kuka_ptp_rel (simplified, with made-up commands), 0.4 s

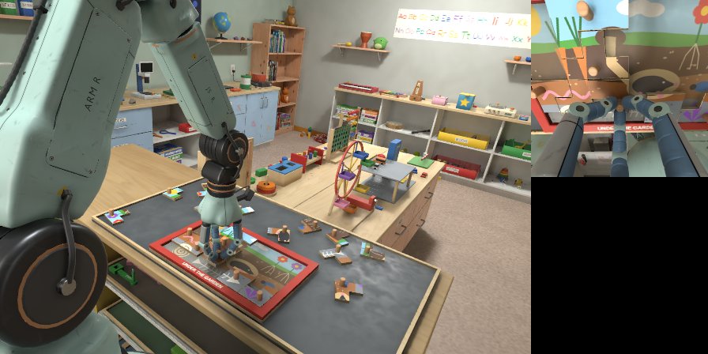R joints 78 24 125 19 30 118, 61 -388 45, 1 0 -100, -84 54 -1, 7, tips 0 -11 146, 11 6 146, -9 6 146. Torso joints 258. Base. Camera -388 97 511, 53 -76 -39, -80 -60 8

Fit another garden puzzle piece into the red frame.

PTP_REL {A1 -0.14, A2 0.65, A3 -0.08, A4 0.33, A5 -0.57, A6 -0.24}
GRIP(0.0)
SET_thumb({thumb_x 0.0, thumb_y -8.3, thumb_z 3.8})
SET_index({index_x 11.3, index_y 6.7, index_z 7.2})
SET_middle({middle_x -9.1, middle_y 4.2, middle_z 5.6})
